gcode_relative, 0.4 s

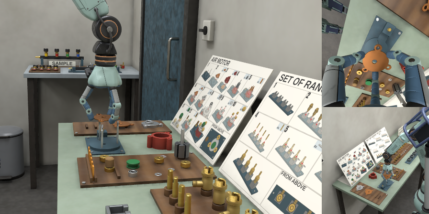R 360 31 91, -1 2 -100, 100 -5 -1, 58, tips 0 -36 146, 32 19 146, -33 19 146. Base. Camera 225 -1052 364, 27 94 -22, 96 -26 4

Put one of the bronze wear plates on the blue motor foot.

G91 G1 X2.5 Y-2.0 Z-10.8 A-0.7 B-0.7 C0.0 S43.4
